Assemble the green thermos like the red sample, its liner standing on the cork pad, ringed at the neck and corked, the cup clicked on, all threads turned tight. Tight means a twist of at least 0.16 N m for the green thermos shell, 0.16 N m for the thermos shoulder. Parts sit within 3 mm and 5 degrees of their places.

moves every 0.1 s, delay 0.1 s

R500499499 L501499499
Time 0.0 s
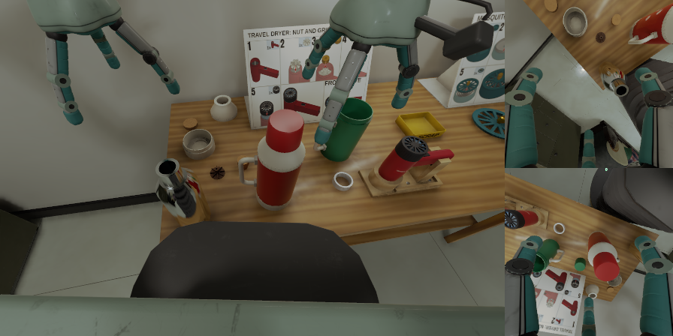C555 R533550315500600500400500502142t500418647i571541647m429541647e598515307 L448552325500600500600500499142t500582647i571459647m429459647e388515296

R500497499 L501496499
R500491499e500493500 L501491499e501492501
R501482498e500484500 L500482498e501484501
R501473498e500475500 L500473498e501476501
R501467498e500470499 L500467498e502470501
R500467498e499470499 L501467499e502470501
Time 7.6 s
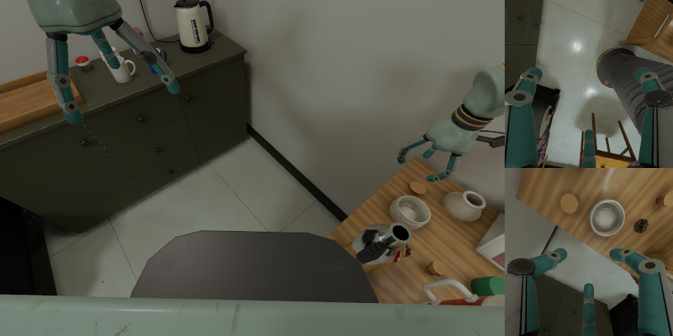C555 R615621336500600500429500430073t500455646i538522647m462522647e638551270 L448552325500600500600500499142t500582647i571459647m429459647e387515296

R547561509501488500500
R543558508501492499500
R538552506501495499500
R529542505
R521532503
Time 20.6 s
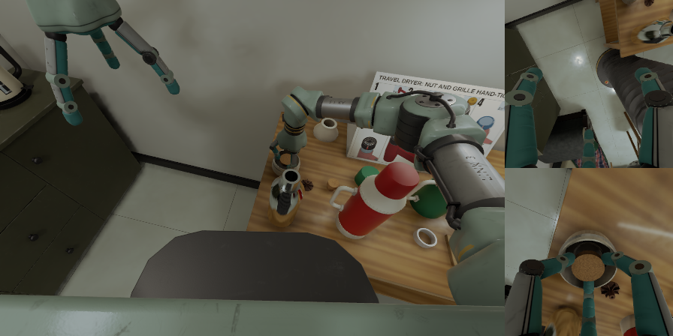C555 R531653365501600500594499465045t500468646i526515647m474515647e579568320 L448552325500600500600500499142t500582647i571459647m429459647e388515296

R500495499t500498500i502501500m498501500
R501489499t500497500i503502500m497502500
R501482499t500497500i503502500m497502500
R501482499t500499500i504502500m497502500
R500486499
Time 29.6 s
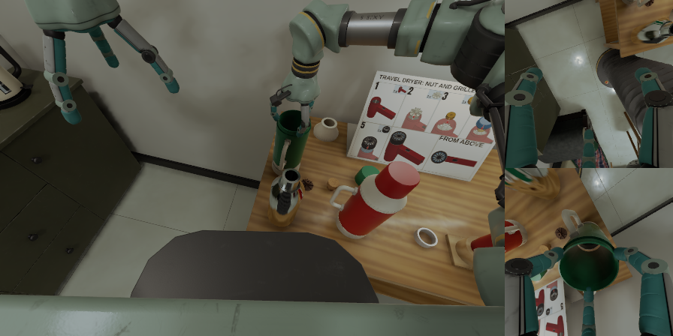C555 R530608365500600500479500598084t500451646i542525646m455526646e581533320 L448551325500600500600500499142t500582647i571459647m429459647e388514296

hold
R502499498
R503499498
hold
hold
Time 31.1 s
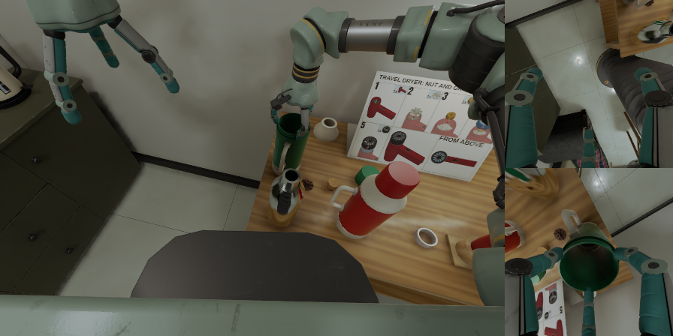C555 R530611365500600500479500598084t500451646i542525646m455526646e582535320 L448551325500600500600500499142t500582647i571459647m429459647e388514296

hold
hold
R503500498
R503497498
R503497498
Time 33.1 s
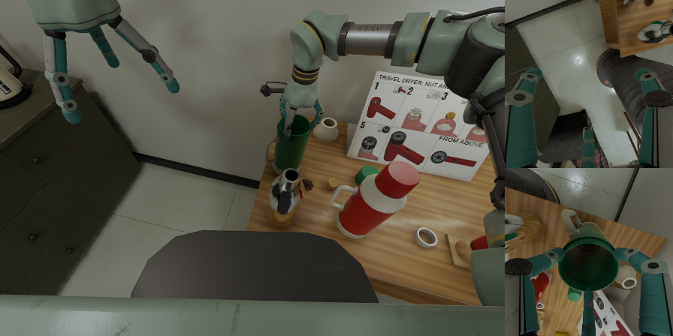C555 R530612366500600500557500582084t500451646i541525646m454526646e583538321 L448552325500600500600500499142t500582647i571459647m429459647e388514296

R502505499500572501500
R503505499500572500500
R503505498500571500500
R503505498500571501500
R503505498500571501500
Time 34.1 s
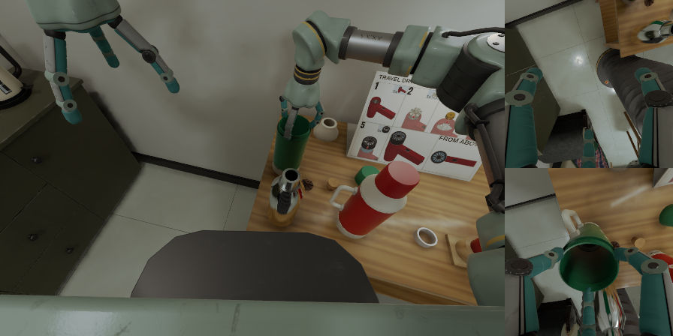C555 R531612366500600500545500411084t500451646i542525646m455526646e585545321 L448551325500600500600500499142t500582647i571459647m429459647e388514296

R501505496500571501500e501519500
R501506496500571501500e499518501
R501505496499571501500
R500505496499571501500
R500505497499571501500t500538489i454473479m549472479
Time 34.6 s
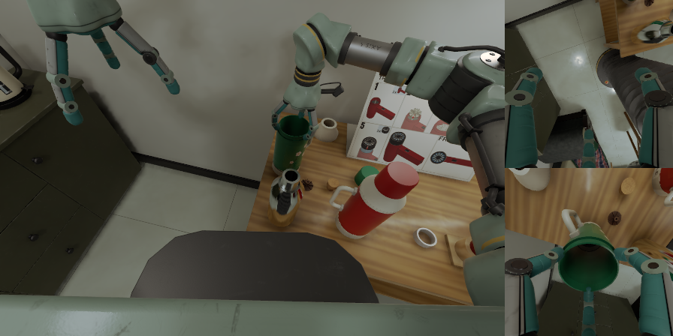C555 R531612366500600500438500422084t500451646i541525646m454526646e586552320 L448552325500600500600500499142t500582647i571459647m429459647e388515296

R500505497500572500500
R499505497500572500500
R499506497500572500500i454474479m549472478
R500505498499571501500
R500505498499571501500
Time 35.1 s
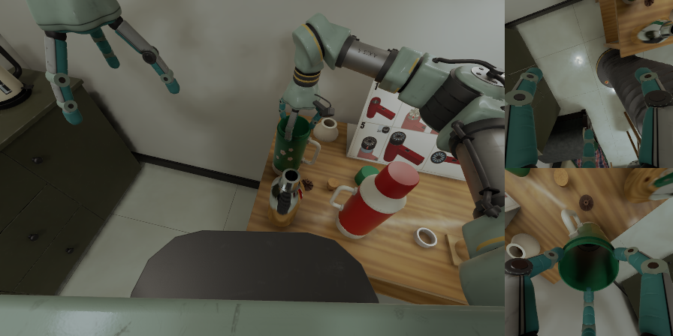C555 R531613365500600501401500514084t500451646i542525646m455526646e585558320 L448552325500600500600500499142t500582647i571459647m429459647e388515296

R500505499500568501500
R499505499500564501500e493524499
R500505499500557501500e493522499
R500505499500551501500e491525499
R501505499500542500500e489530497
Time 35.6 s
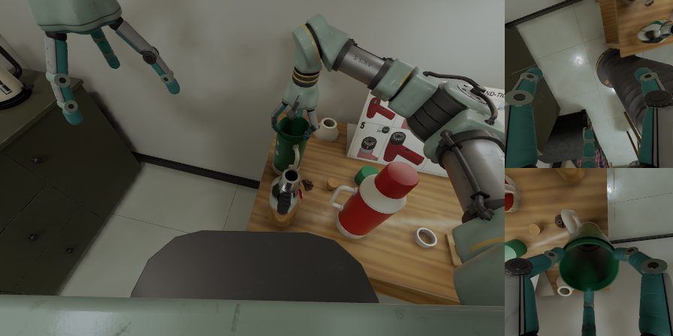C555 R530613366500600500445499584084t500451646i542525646m455526646e584564320 L448552325500600500600500499142t500582647i571459647m429459647e388515297

R501505499500527500500
R501505498
hold
R501505498
R501505498500501501500
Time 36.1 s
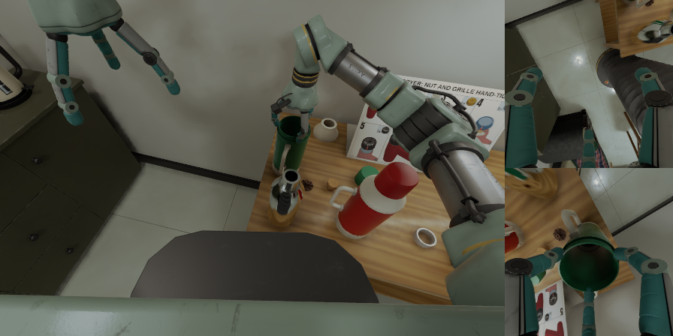C555 R530613366500600500480500598084t500451646i542525646m455526646e581571319 L448552325500600500600500499142t500582647i571459647m429459647e388515297

hold
hold
R501502498500500500500t500532492i460478485m542475484
R500499498500499500500t500514498i482490497m519489497
R500499498500497500500t500499500i500500501m500500501
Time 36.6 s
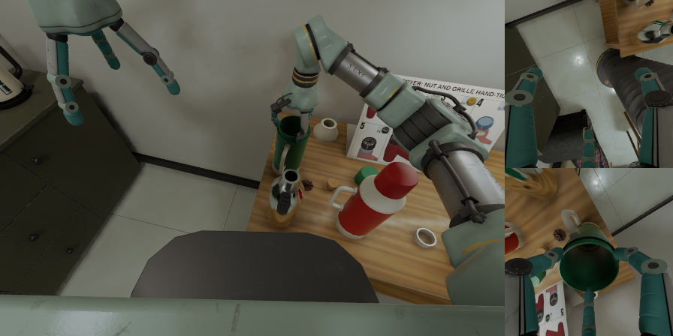C555 R530613366500600500481500598084t500451646i542525646m455526646e581571319 L448552325500600500600500499142t500582647i571459647m429459647e388515297

R500499498500491500500t500498500i501500500m499501500
R501499498500472500500t500497500i502501500m498501500
R501499499500450500500t500497500i503501500m498502500
R502498500500435500500t500490500i510505500m492505500e506479502
R502498499500429500500i509504500
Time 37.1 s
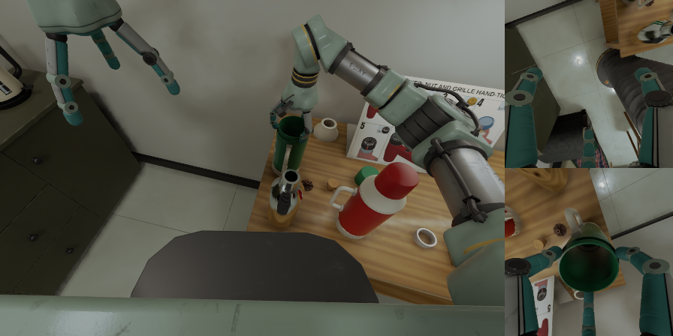C555 R530613365500600500455500589092t500447646i544527647m451528646e582569319 L448552325500600500600500499142t500582647i571459647m429459647e388515296

R502498499500428500500m497502500
R501498499500428500500t500499501m501499500
R501498499500428500500
R501498499500428500500
R501498499500427500500
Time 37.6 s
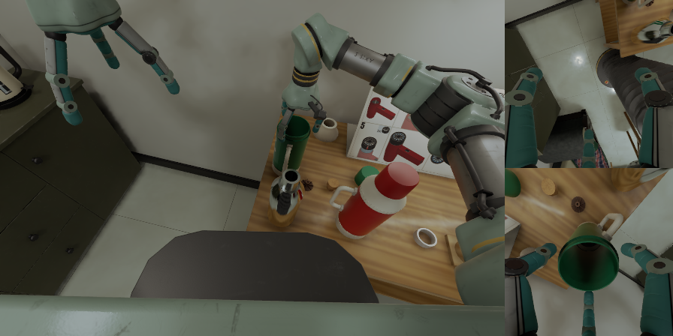C555 R531613365500600500400500506107t500439647i553531647m446531647e584560320 L448552325500600500600500499142t500582647i571459647m429459647e388515296

R500499499500427500500
R500499498500427500500
R500499498500428500500
R501498498500428500500
R501498499500428500500
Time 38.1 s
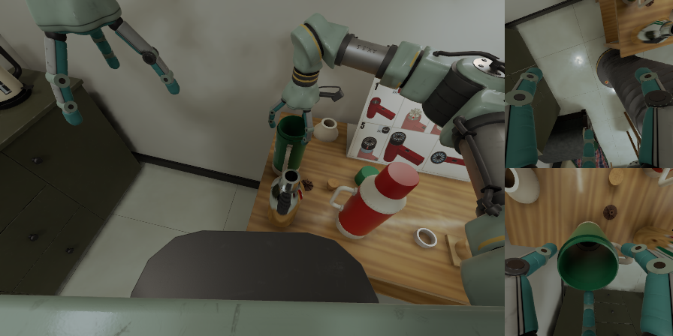C555 R530613365500600500447500415107t500439647i553531647m446531647e585553320 L448552325500600500600500499142t500582647i571459647m429459647e388515296

R501498499500427500500
R501499499500427500500e497493501
R501499499501427500500
R500499498500428500500
R501499498500428500500
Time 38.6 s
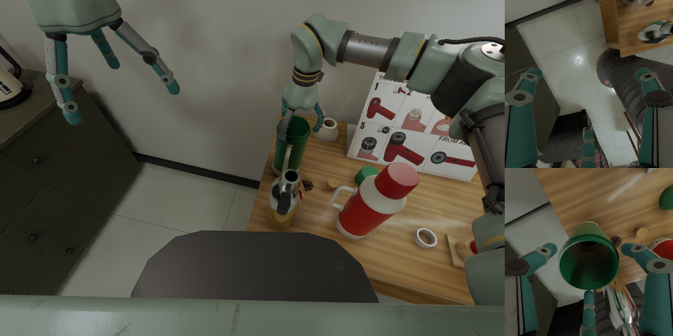C555 R531613365500600500557500418107t500439647i553531647m446531647e585547320 L448552325500600500600500499142t500582647i571459647m429459647e388515296

R500498499500427500500
R501499499500427500500
R501499499500427500500
R501499499500428500500
R501499498500428500500
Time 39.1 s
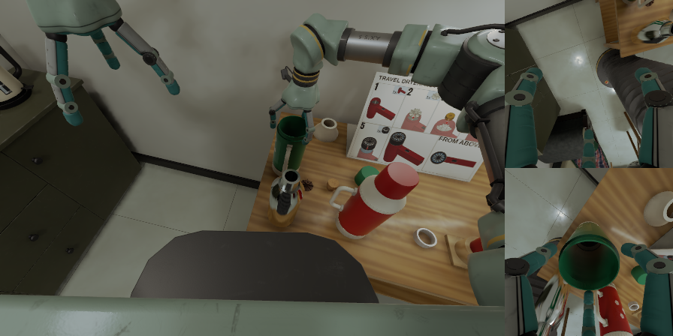C555 R531613365500600500600500499107t500439647i553531647m446531647e584543320 L448552325500600500600500499142t500582647i571459647m429459647e388515296

R500498499500427500500
R500498498500427500500
R500498499500427500500
R501499499500428500500
R501499499500427500500
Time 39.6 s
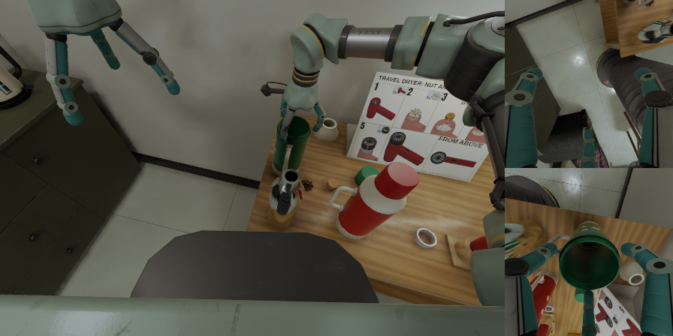C555 R531613365500600500540500592107t500439647i553531647m446531647e583538320 L448552325500600500600500499142t500582647i571459647m429459647e388515296

R501499498500431500500
R500498498500451500500
R500499498500474500500
hold
R501499499
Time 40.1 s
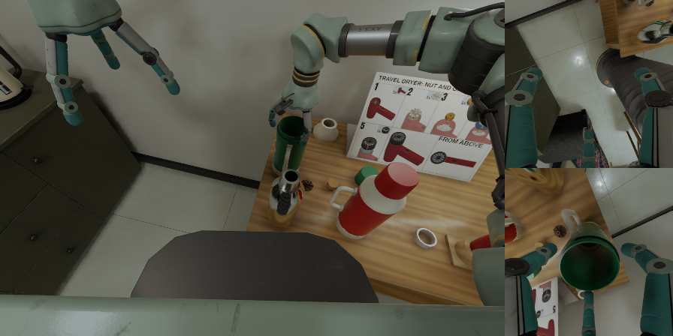C555 R530613365500600500468500595107t500439647i553531647m446531647e582536320 L448552325500600500600500499142t500582647i571459647m429459647e388515296

hold
hold
Rt500509500i494496500m507496500
Rt500512500i491494500m510494500
Ri490494500m510494500
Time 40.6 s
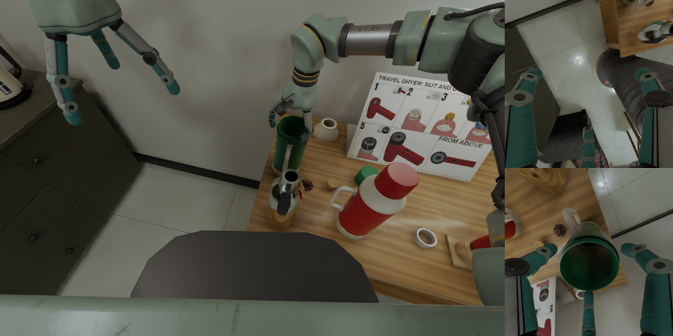C555 R531613365500600500466500594103t500441647i552530647m448530647e582536320 L448552325500600500600500499142t500582647i571459647m429459647e388515296

Rt500505500i490494500m510494500
Rt500500499i492496499m509495499
Rt500516498i474485494m528484494
Rt500532492i457476483m544475483
Rt500537490i454475480m547474479
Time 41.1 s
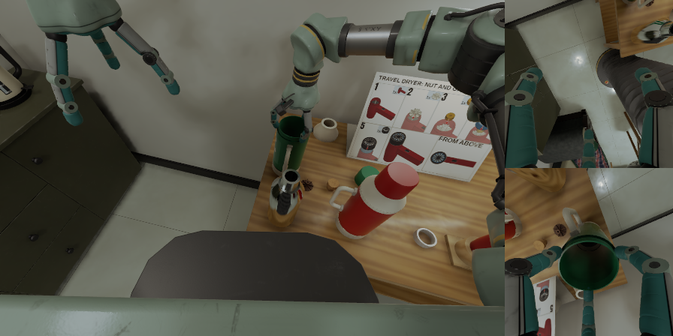C555 R531613365500600500466500594086t500448647i544524647m455524646e582536320 L448552325500600500600500499142t500582647i571459647m429459647e388515296

R501500498500506500500
R501503499500518500500i454476480
R501504499500535500500t500535491m546473479e499512502
R501505499500553500500
R501506499500566500500
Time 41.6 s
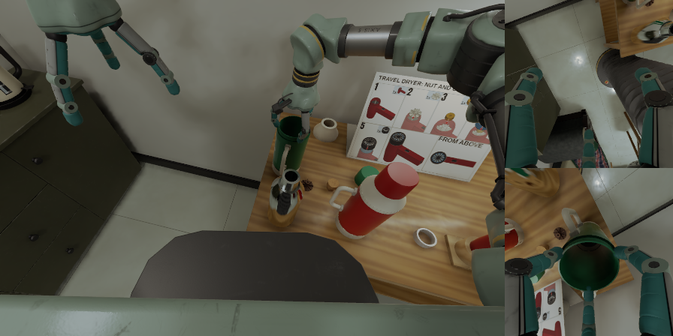C555 R531613366500600500490500599084t500450646i544524646m456525646e583538320 L448552325500600500600500499142t500582647i571459647m429459647e388515296

R502506499500572500500
R502506498500574500500
R502506498500574500500
R502507498500574501500
R502507498500574500500
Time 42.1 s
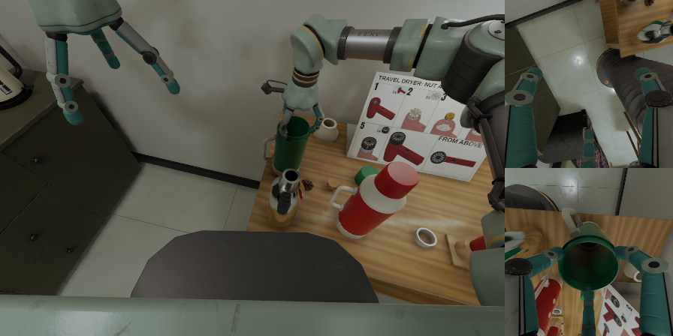C555 R531613366500600500574500568084t500450646i544524646m456525646e583541321 L448552325500600500600500499142t500582647i571459647m429459647e388515297

R502507497500574500500
R501507497500575500500
R501508497500575500500m545472479e501520501
R501508497500575500500
R501508497500574500500
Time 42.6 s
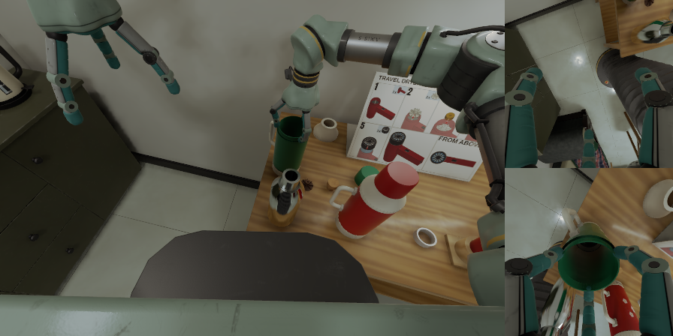C555 R531614366500600500594500467084t500450646i544524646m456525646e584544321 L448552325500600500600500499142t500582647i571459647m429459647e388515297

R501509497500574500500t500534491i453475479m547473479
R501509497500574501500
R500509497500574501500
R500510498499574500500
R500510498499574500500
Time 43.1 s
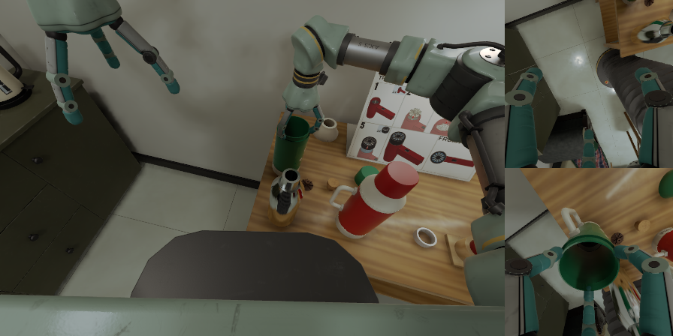C555 R531614366500600501515501401084t500449646i544523646m457525646e586550321 L448552325500600500600500499142t500582647i571459647m429459647e388515297

R500510498499574500500
R500510498500574500500
R500510498500574501500e498526499
R501510498500574501500e496527500
R501511499500575501500
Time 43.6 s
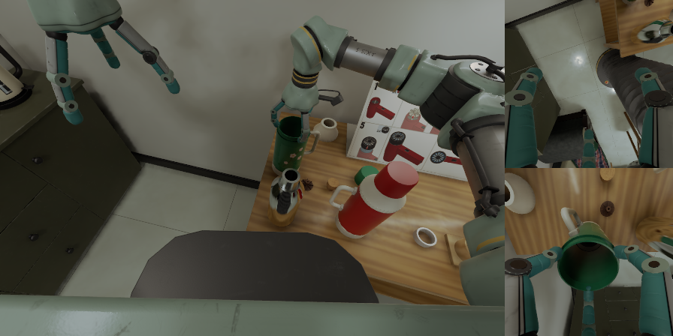C555 R530614366500600500420500439084t500449646i544522646m457524646e585556321 L448552325500600500600500499142t500582647i571459647m429459647e388515297

R501511499499575500500
R501510499500575500500
R501510499500574500500
R501510499500570500500
R502510499500563501500
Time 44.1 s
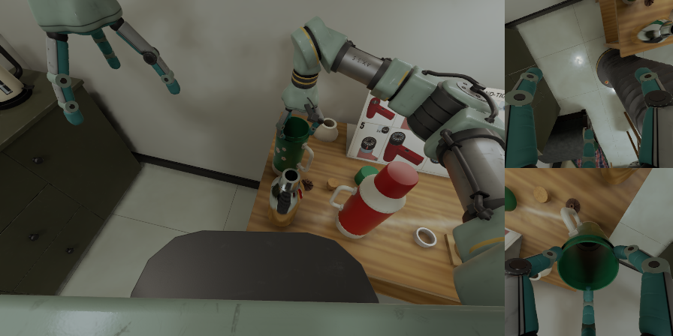C555 R530614366500600501414500551084t500449646i544522646m456524646e583565320 L448552325500600500600500499142t500582647i571459647m429459647e388515297

R502510498500556501500
R502510498500553500500e494524497
R501510498499543500500e491525497
R501510498499527500500
hold
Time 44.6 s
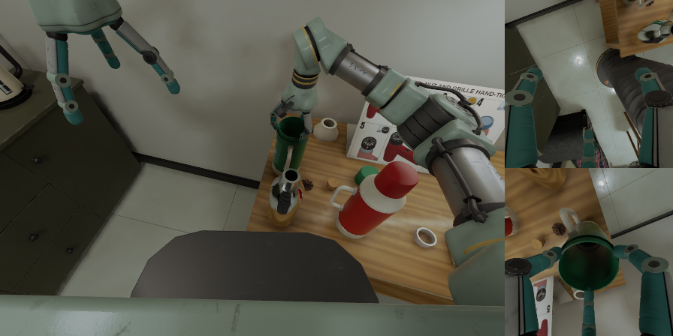C555 R531614366500600501469499595084t500449646i544522646m457525646e582570320 L448552325500600500600500499142t500582647i571459647m429459647e388515297

hold
hold
R501504498t500527495i463482488m536478488
R500500498t500509500i486493499m513492499
R500498498t500499500i500500501m499500500
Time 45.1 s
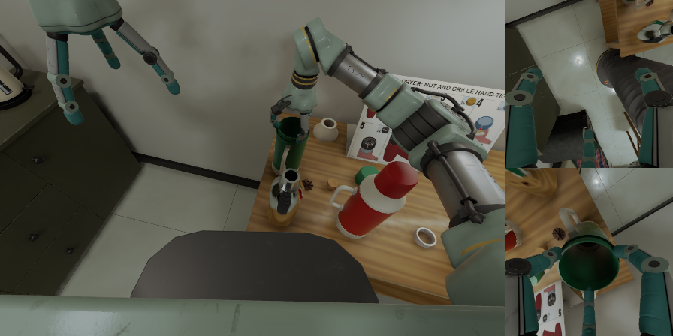C555 R530614366500600501478499598084t500449646i545521646m457526646e581571320 L448552325500600500600500499142t500582647i571459647m429459647e388515297

R500497498500498500500t500498500i501501500m498501500
R500494498500484500500t500497500i502501500m498501500
R500489498500467500500t500497500i503502500m497502500
R501483498500457500500t500493500i506506500m493504500
R500478496500456500500t500495500i505506500e505472503
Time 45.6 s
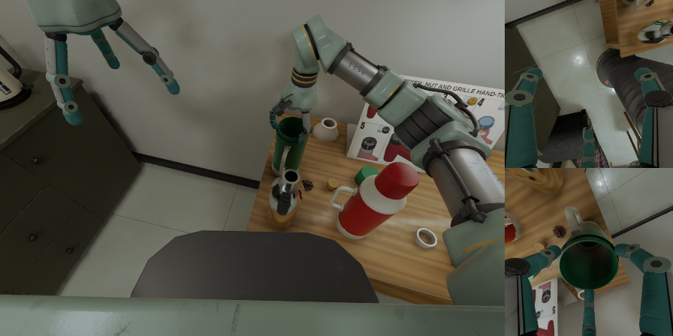C555 R530613365500600500464500593092t500445646i548523646m454527646e581569319 L448552325500600500600500499142t500582647i571459647m429459647e388515296

R498468484500464500500i502504500m496502500e510468501
R494460467500471500500i500502500m499500500
R490458448500472500500
R488464433500468500500
R487474424500463500500
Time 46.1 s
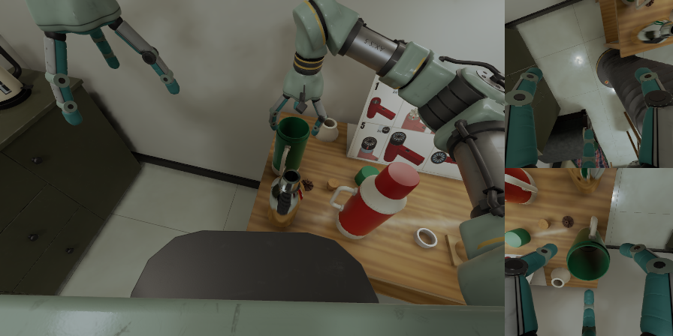C555 R528600357500600500421500562103t500440646i552529647m448530646e586556319 L448552325500600500600500499142t500582647i571459647m429459647e388515296

R487483421499462500500
R488495425499466500500
R489505432499472500500
R491512445499482500500
R493515459499490500500
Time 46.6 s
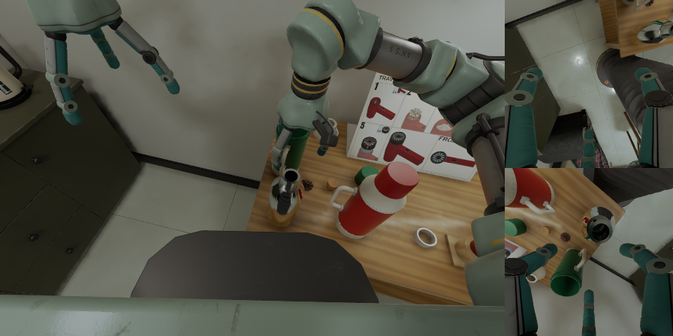C555 R523594326500600501401500516104t500440646i552529647m448530646e590553319 L448552325500600500600500499142t500582647i571459647m429459647e388515296

R497511476
R499507488
R500503496
R500501498
hold
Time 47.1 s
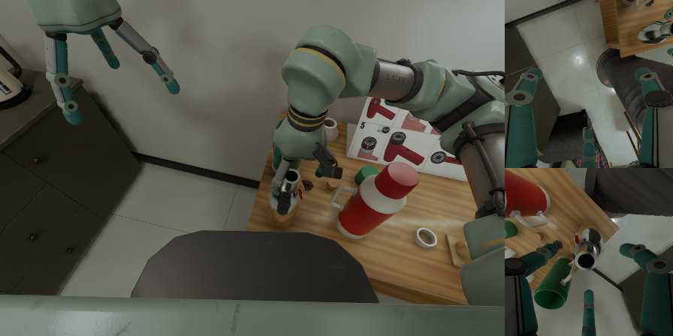C555 R521598316500600500400500507104t500440646i552529647m448530646e588558319 L448552325500600500600500499142t500582647i571459647m429459647e388515296

hold
R502509501t500505500i496498500m504497500
R503518502t500513500i489494500m511494500
R503523502m511494500
R502519501i489494500m511494500
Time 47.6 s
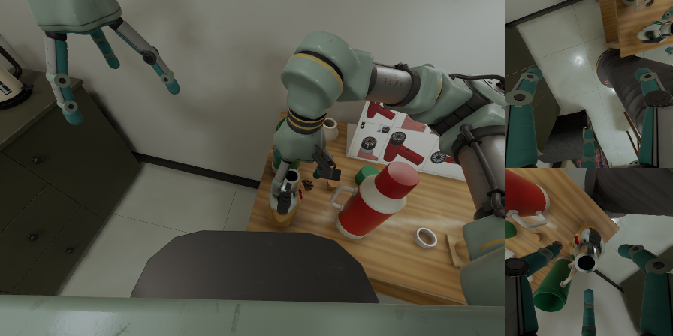C555 R522601316500600500400500507093t500446646i547527647m453527646e589560318 L448552325500600500600500499142t500582647i571459647m429459647e388515296

R501512500t500504500i490494500m510494500
R501505499t500507500i490494500m510494500
Rt500511500i490494500m510494500
Rt500511500i489494500m510494500
Rt500511500i489494500m510494500
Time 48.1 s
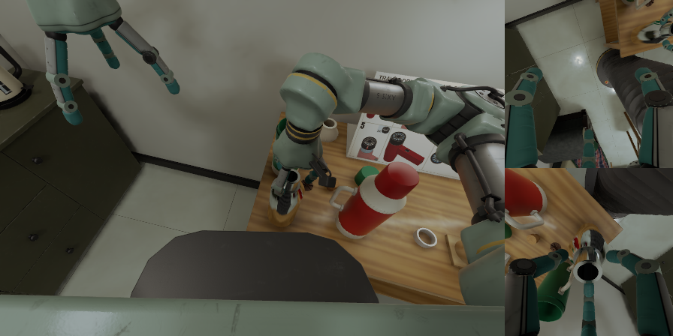C555 R522607316500600500400500507060t500459646i532518647m468518646e590564318 L448552325500600500600500499142t500582647i571459647m429459647e388515296

Rt500511500i489494500m510494500
Rt500511500i491495500m510494500
Rt500508501i500500499m500501500
Rt500504498i491495495m508496496
Rt500509495i483490491m516490491
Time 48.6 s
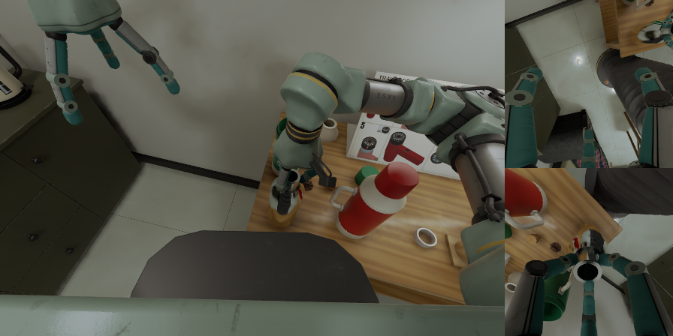C555 R522606316500600500400500507037t500472648i522513648m478513648e590564318 L448552325500600500600500499142t500582647i571459647m429459647e388515296

Rt500514493i477486488m522486488
Ri479488489m520488489
Rt500515494
R501497499m520489490
R501488499
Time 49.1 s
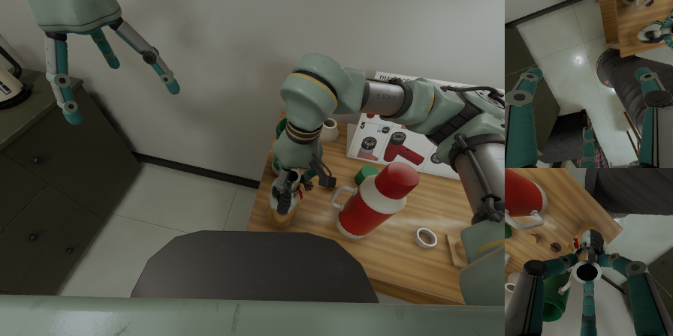C555 R522607316500600500400500507035t500472646i521512646m479512646e590564317 L448552325500600500600500499142t500582647i571459647m429459647e388515296

R501476499500499500500
R500458500500492500500
R500444501500483500500
R500432504500471500500
R501428506500462500500
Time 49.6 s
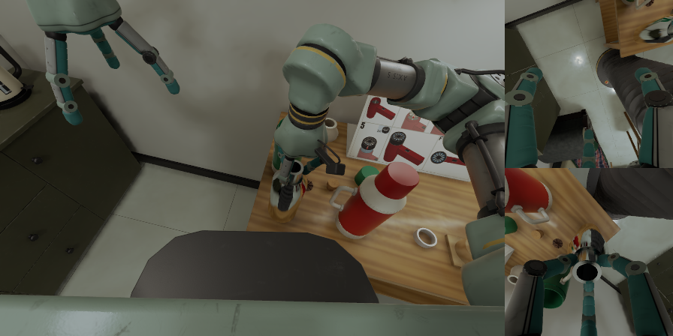C555 R522593317500600500400500496035t500472646i521512646m479512646e589550319 L448552325500600500600500499142t500582647i571459647m429459647e388515296

R501428510500456500500
R502431514500453500500e498440491
R502436520500452500500e498443488
R503440527500451500500
R505447538500452500500
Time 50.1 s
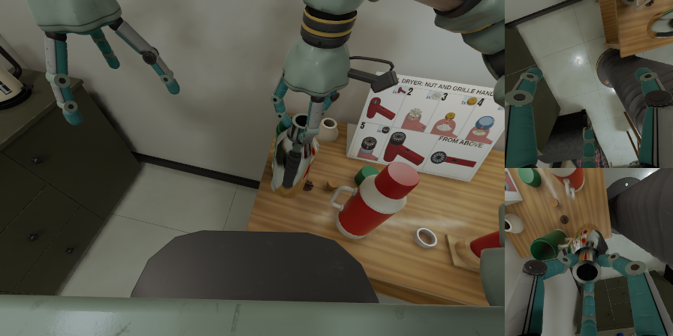C555 R522567322500600500419500442035t500472646i521512646m479512646e589529316 L448552325500600500600500499142t500582647i571459647m429459647e388515296

R508454550500453500500
R511469561501460500500
R514483568501468500500
R515495567501480500500
R515501561
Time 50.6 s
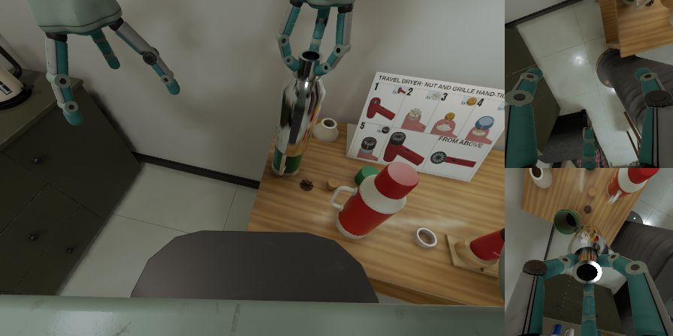C555 R525550344500600499468499405035t500472646i521512646m479512646e584511311 L448552325500600500600500499142t500582647i571459647m429459647e388515296

R513505549
R510507536
R507507520
R503504508i479490490
R502502501
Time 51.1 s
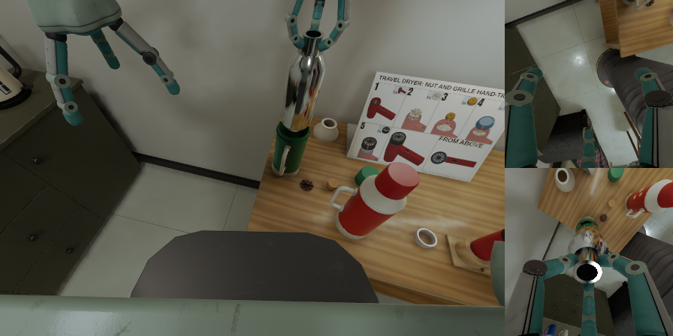C555 R530553365500600499477499403035t500472646i521512646m479512646e576511313 L448552325500600500600500499142t500582647i571459647m429459647e388515296

hold
hold
hold
R501502499
R501507499
